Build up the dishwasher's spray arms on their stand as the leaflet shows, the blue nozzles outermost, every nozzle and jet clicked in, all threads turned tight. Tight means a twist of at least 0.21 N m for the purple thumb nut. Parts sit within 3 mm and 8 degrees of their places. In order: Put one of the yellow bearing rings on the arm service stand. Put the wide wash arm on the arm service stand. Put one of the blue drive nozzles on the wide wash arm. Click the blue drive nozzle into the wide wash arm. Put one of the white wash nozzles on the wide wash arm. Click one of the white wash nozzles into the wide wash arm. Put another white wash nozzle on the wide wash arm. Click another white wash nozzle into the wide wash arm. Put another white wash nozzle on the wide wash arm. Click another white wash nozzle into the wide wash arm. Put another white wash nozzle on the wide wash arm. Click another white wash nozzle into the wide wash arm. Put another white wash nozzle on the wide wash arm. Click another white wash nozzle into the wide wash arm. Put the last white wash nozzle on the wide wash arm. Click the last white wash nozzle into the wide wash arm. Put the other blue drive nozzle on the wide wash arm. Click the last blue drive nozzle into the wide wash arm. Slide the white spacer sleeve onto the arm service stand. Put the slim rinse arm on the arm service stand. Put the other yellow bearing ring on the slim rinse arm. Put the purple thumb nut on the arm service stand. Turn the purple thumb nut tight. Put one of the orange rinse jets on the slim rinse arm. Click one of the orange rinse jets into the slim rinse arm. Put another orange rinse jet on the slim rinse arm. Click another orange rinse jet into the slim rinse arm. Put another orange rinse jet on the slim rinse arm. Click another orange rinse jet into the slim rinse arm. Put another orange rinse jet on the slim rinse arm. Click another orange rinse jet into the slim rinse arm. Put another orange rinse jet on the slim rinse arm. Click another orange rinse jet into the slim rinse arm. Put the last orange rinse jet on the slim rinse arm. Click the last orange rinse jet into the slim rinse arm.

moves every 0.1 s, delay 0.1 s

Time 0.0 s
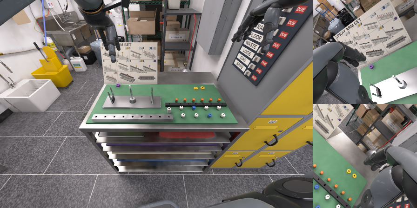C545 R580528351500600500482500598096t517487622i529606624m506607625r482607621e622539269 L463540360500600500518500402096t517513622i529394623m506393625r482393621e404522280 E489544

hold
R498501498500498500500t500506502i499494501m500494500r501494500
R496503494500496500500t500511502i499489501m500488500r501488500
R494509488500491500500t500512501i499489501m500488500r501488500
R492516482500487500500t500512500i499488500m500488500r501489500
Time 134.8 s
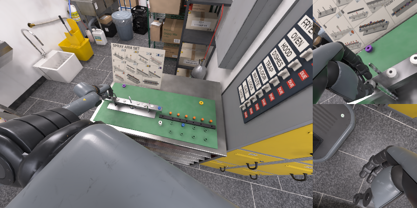C558 R570728179460562433532578554031t517523624i526571625m506571624r485571621e541609165 L423657366505600504484505401005t517464623i524443624m506441624r487460566e391581258 E531557

Lt500493498i500504499m500505498
Lt500498500i500501500m500502499r500500497
L499503500r500500497
L499506500r500499498
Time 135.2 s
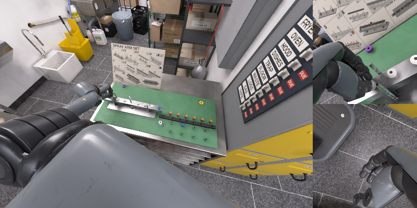C558 R570729179460562433532578554031t517523624i526571625m506571624r485571621e541609166 L423657366505600505484505401000t517459622i524446624m506444623r487460562e391581259 E531557

L500510499
L500515500500500500500
L500520500
L500522500t500499499
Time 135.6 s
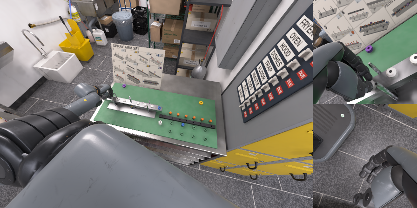C557 R570729180460562433532578554031t517523624i526571625m506571624r485571621e541609167 L422658367505600506484507402000t517460622i524445624m506444623r487459561e391583260 E531557

L499519499
L500519499
hold
L500518499
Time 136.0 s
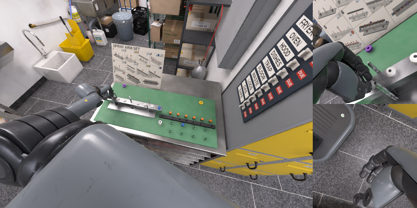C557 R570729180460562433532578554031t517523624i526571625m506571624r485571621e541609167 L423658367504600506484507402000t516460621i524445624m506443623r487459561e392584260 E531557

L499512499t501501501i500498500m500499501r500500501
L500502499t500509502i501491501m500492501r500500503
L500493500t500518503i502484501m500485502r500501504
L500484500t500521502i502483500m500484501r500501504
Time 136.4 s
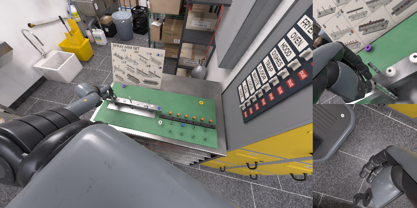C558 R570728179460562433532578554031t517523624i526571625m506571624r485571621e541609165 L423657365505600504484505401015t517467623i525437625m506436624r487459564e391582258 E531557

L503476495500502500500i501489500e491482498
L509473489500504500500e490478495
L516479481500508500500e492479491
L525492473500512500500e494481488
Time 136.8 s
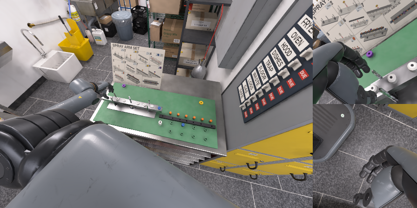C558 R570728179460562433532578554031t517523624i526571625m506571624r485571621e541609166 L426647362505600505478506403038t517481623i526426625m506425624r487460566e387574256 E531557

L533503466500516501500
L537507462500518501500
L538507461500519500500
L538507462499519500500
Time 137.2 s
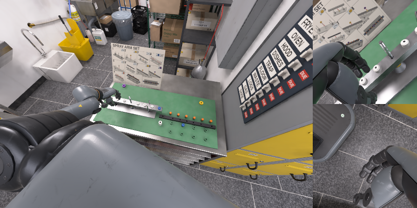C558 R570728179460562433532578554031t517523624i526571625m506571624r485571621e541609165 L441649346505600504454506412039t517481623i526426625m506425624r487460566e386569251 E531557

L538507465499519500500
L539508469500518500500
L540508473500518500500
L540507477499518500500
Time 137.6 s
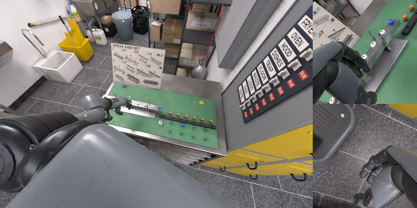C558 R570728179460562433532578554031t517523624i526571625m506571624r485571621e541609165 L458652332504600503431505428039t517481623i526426625m506425624r487460566e386567253 E531557

L541507481499519501500
L542507485500519501500
L543507490500518500500
L544507493500518500500
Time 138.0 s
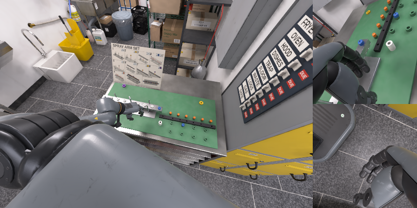C558 R570728179460562433532578554031t517523624i526571625m506571624r485571621e541609165 L477655325504600502414504449039t517481623i526426625m506425624r487460566e387572266 E531557

L544507496500518500500
L544507498499518501500
L545507498499518501500
L545507499500518500500
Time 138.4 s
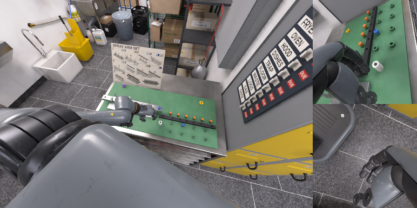C558 R570728179460562433532578554031t517523624i526571625m506571624r485571621e541609165 L496658322502600501403502475039t517481623i526426625m506425624r487460566e394579285 E531557

L545507499500518500500
L546506498500519500500
L546506498500519500500
L546507499499518501500
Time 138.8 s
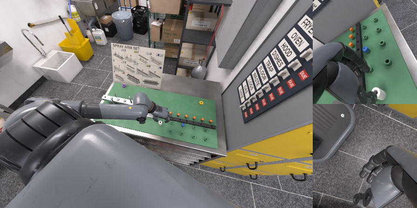C558 R570728179460562433532578554031t517523624i526571625m506571624r485571621e541609165 L516662321502600501400502503039t517481623i526426625m506425624r487460566e409588301 E531557

L546507499499518501500e543519528
L546506498500518500500
L545506497500518500500
L542505498500517500500
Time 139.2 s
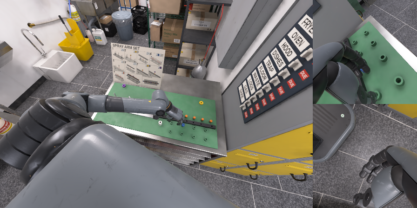C558 R570728179460562433532578554031t517523624i526571625m506571624r485571621e541609165 L536664320500600500405500530039t517481623i526426625m506425624r487460566e428595312 E531557

L535504498500514500500
L525503499500509500500
L514502500500505500500
L505501500
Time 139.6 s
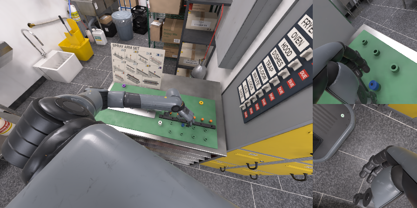C558 R570728179460562433532578554031t517523624i526571625m506571624r485571621e540609165 L547666319500600500411500545039t517481623i526426625m506425624r487460566e441596317 E531557

hold
hold
L500507499t500494500i499506500m500505500
L501515499t500489500i499511500m500511500
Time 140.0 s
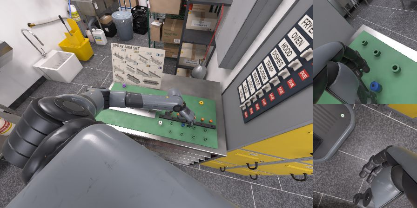C558 R570728179460562433532578554031t517523624i526571625m506571624r485571621e541609165 L548667320500600500411500545037t517480623i526427625m506426624r487460566e442597317 E531557

L500518499t500488500i499512500m500512500
L500516500t500490500i499506500m500507500
L500510500t500497500i500505500m500505500
Lt500501500i500501500m500501500
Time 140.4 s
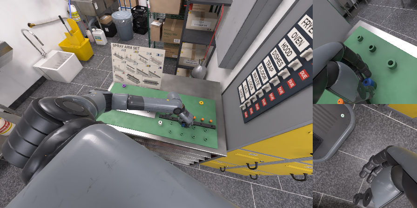C558 R570728179460562433532578554031t517523624i526571625m506571624r485571621e541609165 L548674319500600500411500545015t517469624i525438625m506438625r487460566e444599316 E531557

Lt501490497i499506498m500505498r500500499
Lt503478492i499511496m500509495r500500497
Lt503476491i499512496m500510495
Li499513496m500510496r500500497
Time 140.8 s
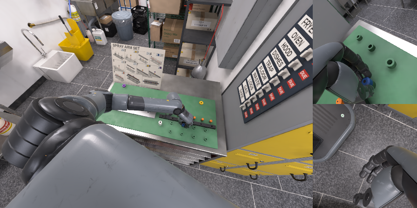C558 R570728179460562433532578554031t517523624i526571625m506571624r485571621e541609165 L548674319500600500411500545011t517467623i525439624m506440623r487460564e444599315 E531557

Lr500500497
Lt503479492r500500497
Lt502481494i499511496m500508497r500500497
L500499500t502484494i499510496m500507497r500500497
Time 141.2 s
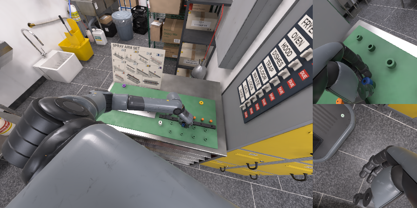C558 R570728179460562433532578554031t517523624i526571625m506571624r485571621e541609165 L548674319500600500411500545011t517467623i525440625m506440624r487460560e444599316 E531557

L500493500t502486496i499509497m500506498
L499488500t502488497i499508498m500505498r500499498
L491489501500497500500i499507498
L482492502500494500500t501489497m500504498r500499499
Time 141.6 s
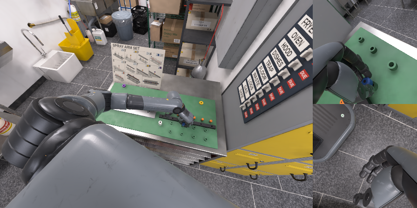C558 R570728179460562433532578554031t517523624i526571625m506571624r485571621e541609165 L546670319500600500410500543011t517468623i525440625m506440624r487459558e441598316 E531557

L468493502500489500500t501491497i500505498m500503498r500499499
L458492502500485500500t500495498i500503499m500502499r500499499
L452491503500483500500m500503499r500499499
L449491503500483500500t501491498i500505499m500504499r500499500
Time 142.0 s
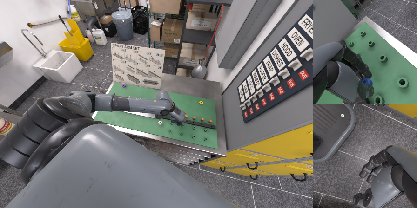C558 R570728179460562433532578554031t517523624i526571625m506571624r485571621e541609165 L530666321500600500403500524011t517468623i525440625m506440624r487458557e423594310 E531557

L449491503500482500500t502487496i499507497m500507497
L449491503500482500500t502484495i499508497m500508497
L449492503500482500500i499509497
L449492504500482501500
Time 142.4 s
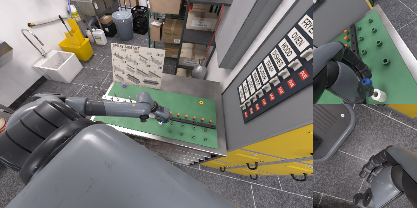C558 R570728179460562433532578554031t517523624i526571625m506571624r485571621e541609165 L508662322501600500400501497011t517467623i525440624m506440624r486457557e403583298 E531557

L449491504500482501500t502485495
L449491503500482500500t501486496i499508497
L450492503500482500500t501487496m500507497e475470465
L450492504500482501500m500506497e478472462
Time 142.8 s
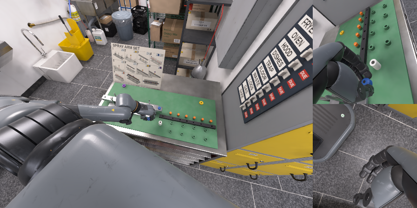C558 R570728179460562433532578554031t517523624i526571625m506571624r485571621e541609165 L486658324501600500404501471011t516468623i525441624m506440624r486457557e390569285 E531557

L449492506500482501500t502488497i500506498r500500499e483474462
L449492508500482501500
L450492511500482501500m500506498
L451492515501482501500
